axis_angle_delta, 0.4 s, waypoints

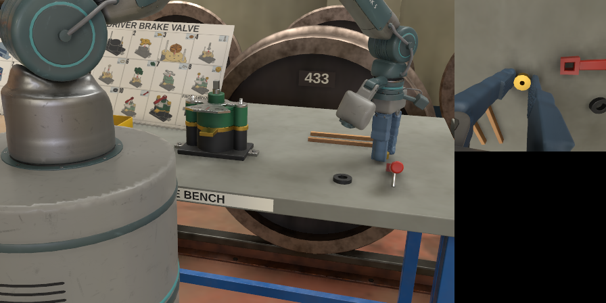R 414 -577 866, 1 -1 -100, -80 60 -1, 28. Camera -670 -273 1251, 94 3 -33, 4 -100 1

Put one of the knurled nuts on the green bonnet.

position: 0.2 2.7 3.5; rotation: -0.53 0.31 0.79 0.8; gripper: 1.6
